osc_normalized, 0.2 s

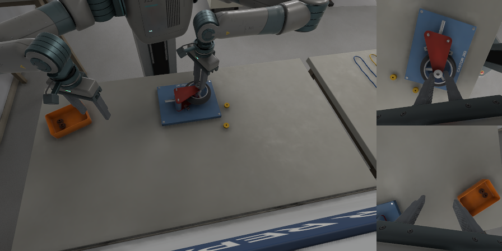R 452 -371 930, 0 0 -100, -59 -81 0, 80. L 428 44 880, 0 0 -100, -97 -22 0, 28. Base. Camera 896 -216 1508, -42 20 -88, 38 92 2

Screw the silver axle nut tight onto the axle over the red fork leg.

[0.002, -0.003, -0.002, 0.000, 0.000, 0.000, -0.25, 0.052, -0.051, 0.003, 0.000, 0.000, 0.000, 0.57, 0.000, 0.000, 0.000]
